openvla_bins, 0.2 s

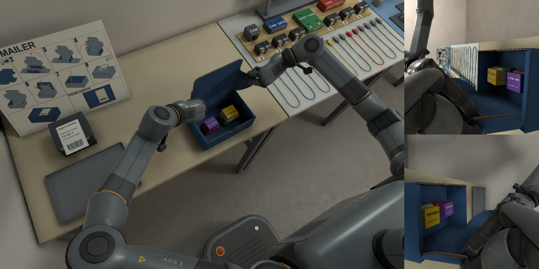R 167 -197 948, -64 -7 77, -54 75 -38, 0, tips 17 35 123, 24 48 124, 6 55 123, -14 43 56. L -36 -88 885, -12 -34 93, -99 7 -11, 0, tips 17 -34 123, 24 -48 123, 6 -51 124, -13 -42 57. Base. Camera 1791, 7 -42 -90

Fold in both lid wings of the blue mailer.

126 135 125 128 137 153 0 128 128 128 128 128 128 128 128 128 128 128 128 134 130 129 134 115 107 0 128 128 128 128 128 128 128 128 128 128 128 128 128 128 128
